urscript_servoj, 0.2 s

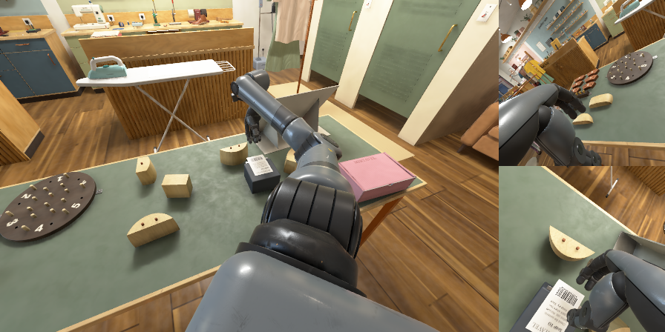R joints -5 67 27 74 62 -104 23, 332 -688 160, -39 46 -80, 52 -60 -60, 42, tips 17 18 124, 26 76 125, 6 76 124, -15 77 121. L joints 24 46 -15 134 34 -87 37, 549 184 284, 20 -4 -98, -96 20 -21, 67, tips 17 -5 123, 27 -89 125, 6 -88 124, -16 -89 121. Torso joints 669. Base. Head -66 43. Camera 83 -76 629, 29 -67 -68, -92 -40 0
servoj([-0.0822, 1.1767, 0.4749, 1.2986, 1.0835, -1.8091, 0.4000]) # right
rq_move(145) # right
set_thumb([0.017, 0.018, 0.124]) # right
set_index([0.026, 0.076, 0.125]) # right
set_middle([0.006, 0.076, 0.124]) # right
set_ring([-0.015, 0.077, 0.121]) # right
servoj([0.4111, 0.8067, -0.2661, 2.3418, 0.5890, -1.5243, 0.6453]) # left
rq_move(76) # left
set_thumb([0.017, -0.005, 0.123]) # left
set_index([0.027, -0.089, 0.125]) # left
set_middle([0.006, -0.088, 0.124]) # left
set_ring([-0.016, -0.089, 0.121]) # left
set_torso([0.669])
set_base([0.000, 0.000, 0.0000])
set_head([-1.1564, 0.7515])

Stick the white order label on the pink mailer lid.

servoj([-0.0891, 1.1803, 0.4746, 1.2810, 1.0777, -1.8097, 0.3926]) # right
set_thumb([0.017, 0.018, 0.123]) # right
set_index([0.026, 0.077, 0.125]) # right
set_ring([-0.016, 0.077, 0.121]) # right
servoj([0.4103, 0.8069, -0.2650, 2.3404, 0.5895, -1.5231, 0.6439]) # left
set_thumb([0.017, -0.004, 0.123]) # left
set_index([0.027, -0.088, 0.125]) # left
set_base([0.000, 0.000, 0.0002])
